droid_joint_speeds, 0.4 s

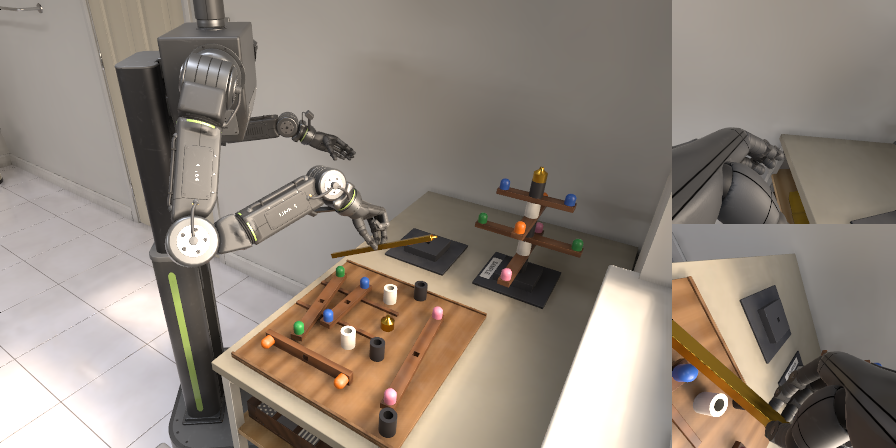R joints -15 36 -9 132 20 -64 -30, 406 -241 176, 36 -38 -85, 63 77 -8, 7, tips 13 31 104, 20 50 105, 4 51 104, -8 34 48, -16 31 49. L joints -40 14 13 134 21 -36 76, 370 259 200, 61 -61 -51, -63 -76 15, 81, tips 13 10 103, 18 -89 104, 3 -90 105, -11 -90 102, -24 -88 86. Torso joints 877. Base. Camera 257 -1151 742, 5 87 -49, 100 -6 -1

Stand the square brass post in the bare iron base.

[0.49, -0.52, -0.65, -0.34, -1.09, -0.03, -0.09, 1.00, 0.000, 0.000, 0.000, 0.000, 0.000, 0.000, 0.000, 0.000, 0.000, 0.000, 0.000, 0.000, 0.000, 0.000, 0.000, 0.00, 0.00, 0.00, 0.00, 0.00, 0.00, 0.00, 0.00, 0.000, 0.000, 0.000, 0.000, 0.000, 0.000, 0.000, 0.000, 0.000, 0.000, 0.000, 0.000, 0.000, 0.000, 0.000, 0.000, 0.000, 0.000, 0.000]
